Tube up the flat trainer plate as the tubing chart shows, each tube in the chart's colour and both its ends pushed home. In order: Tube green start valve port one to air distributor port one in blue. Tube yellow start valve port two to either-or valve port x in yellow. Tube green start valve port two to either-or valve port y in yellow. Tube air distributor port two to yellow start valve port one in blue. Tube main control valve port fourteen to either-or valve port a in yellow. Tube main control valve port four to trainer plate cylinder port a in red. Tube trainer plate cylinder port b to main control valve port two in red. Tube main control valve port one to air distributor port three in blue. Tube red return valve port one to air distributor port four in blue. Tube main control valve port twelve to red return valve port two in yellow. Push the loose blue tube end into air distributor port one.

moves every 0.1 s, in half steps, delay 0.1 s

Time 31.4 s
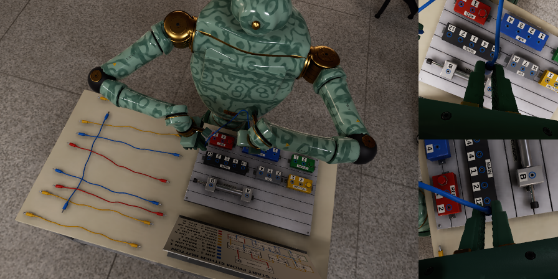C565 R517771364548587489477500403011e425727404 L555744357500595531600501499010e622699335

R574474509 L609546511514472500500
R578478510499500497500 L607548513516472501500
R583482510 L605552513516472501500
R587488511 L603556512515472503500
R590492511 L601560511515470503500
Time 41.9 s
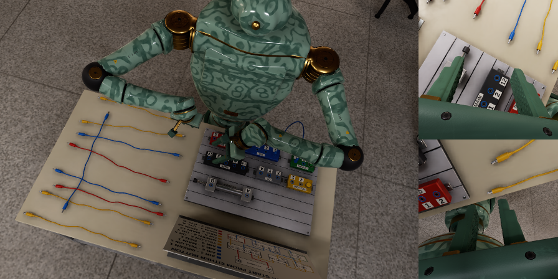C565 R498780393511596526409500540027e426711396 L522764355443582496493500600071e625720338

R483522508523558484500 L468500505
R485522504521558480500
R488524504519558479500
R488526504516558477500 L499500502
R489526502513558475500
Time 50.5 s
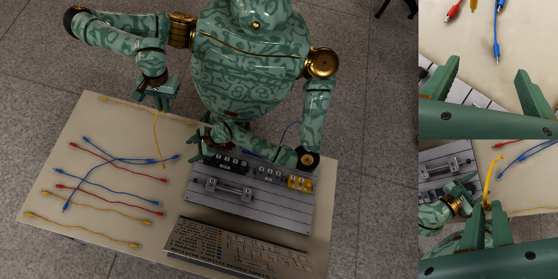C565 R479715370512597482405517525011e416681422 L502792366443582493487500599071e599741344

hold
hold
hold
hold
hold
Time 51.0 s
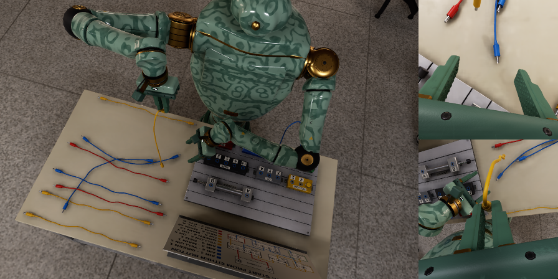C565 R479715370512597482405517525011e416681422 L502792366443582493487500599071e599741344

hold
hold
hold
hold
hold
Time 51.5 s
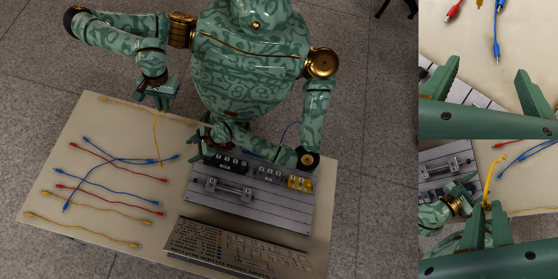C565 R479715370512597482405517525011e416681422 L502792366443582493487500599071e599741344

hold
hold
hold
hold
hold
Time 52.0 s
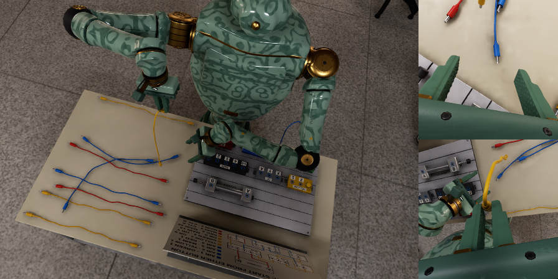C565 R479715370512597482405517525011e416681422 L502792366443582493487500599071e599741344

hold
hold
hold
hold
hold
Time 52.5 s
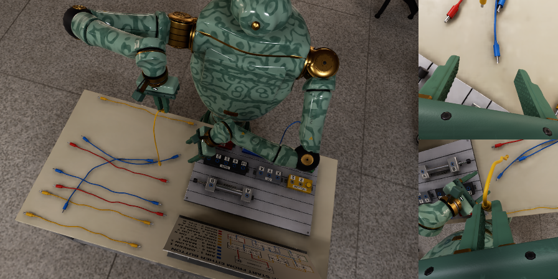C565 R479715370512597482405517525011e416681422 L502792366443582493487500599071e599741344

hold
hold
hold
hold
hold
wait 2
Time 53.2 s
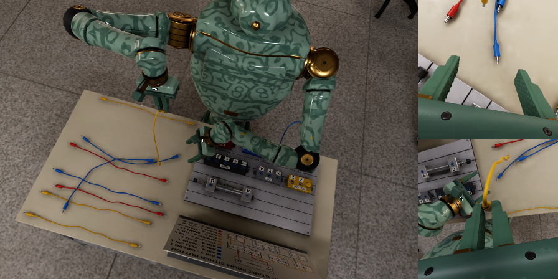C565 R479715370512597482405517525011e416681422 L502792366443582493487500599071e599741344

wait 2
L480508494498500499517
L457516488
L438522484499500497500
L426526481501500496500
L421524480501500496500
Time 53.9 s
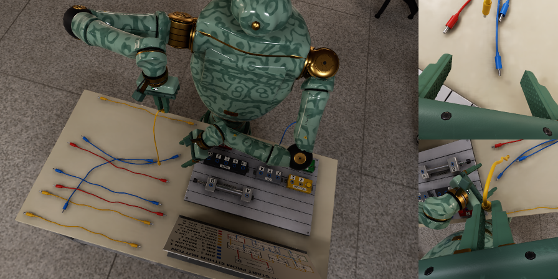C565 R479715370512598482405517525011e416681422 L491796363445583493487500599088e587742347

L420520482501500496500
L425514485499500494500
L433508488498500496461
L447502493499500497500
L462500496e459486521
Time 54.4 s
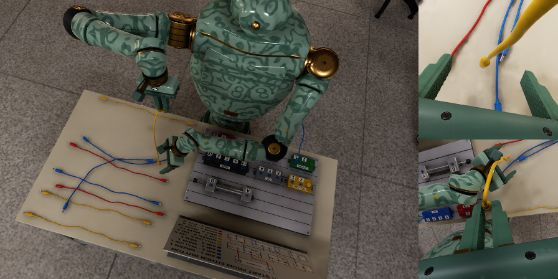C565 R479715370512598482405517525011e416681422 L472801358449586493487500599086e571740353

L481498496
hold
L502498501500500500500
hold
L500500500
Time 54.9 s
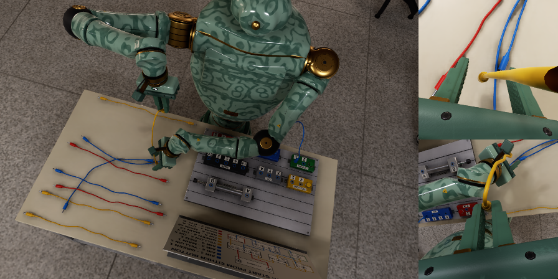C565 R479715370512597482405517525011e416681422 L467801357450586493488500599049e565738356

hold
hold
hold
hold
hold
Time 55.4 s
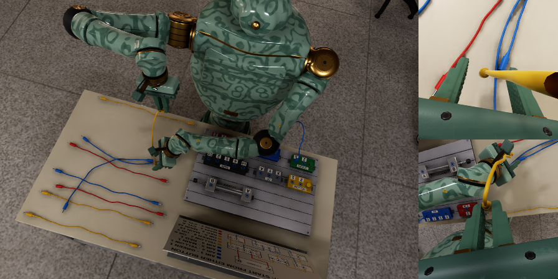C565 R479715370512597482405517525011e416681422 L467801357450586493488500599049e565738356

hold
L502496497499500497482
L505496493499500497460
L503496495501500498460
L501498498501500498487
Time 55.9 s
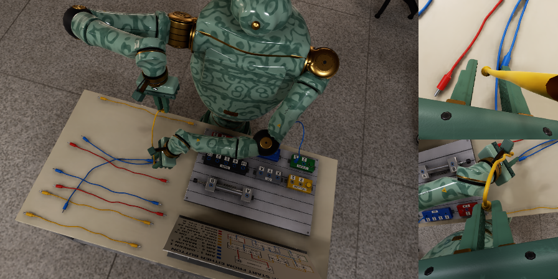C565 R479715370512597482405517525011e416681422 L468801356451587493488500599011e565738355

hold
L502496501
L506474499499500502500
L514450497
L535430495
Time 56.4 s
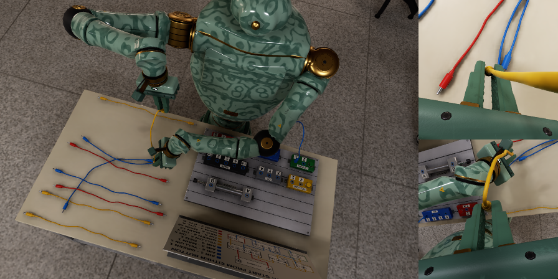C565 R479715370513597482405517525011e416681422 L468798356451587493487500599010e566737354

L558418493
R502500501 L581422492502500501500
R502504501499500502500 L596434488
R508514498498494503500 L604446486
R517524497495488504500 L609456485
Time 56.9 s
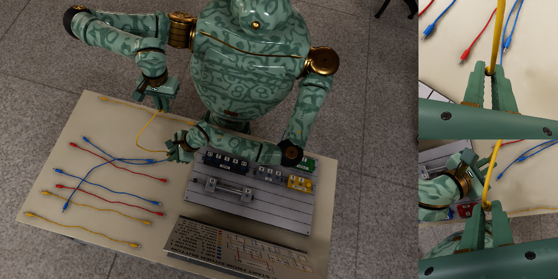C565 R479715370512597481405517525011e416681422 L486778354449586493487501599010e583728342

R528528495492480504500 L612462485500502500500
R536528493492472504500 L614468486
R544526492493470503500 L617476485
R552528492493472503500 L618482484
R558528489493472503500 L619486485
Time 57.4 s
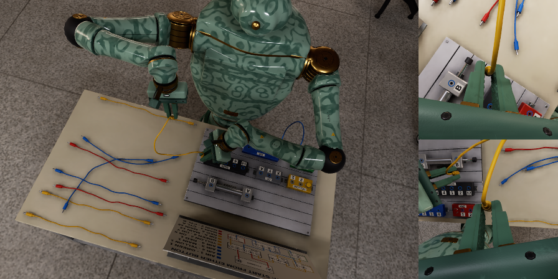C565 R487723368513597478401514504011e418683415 L517768351449585493488501599010e614721336

R564528488493472503500 L619488485500500500500
R568530486492472502500 L619492485
R572530484492472502500 L619498485
R577532483493472500500 L616502483502500501500
R582534483493472500500 L617506481
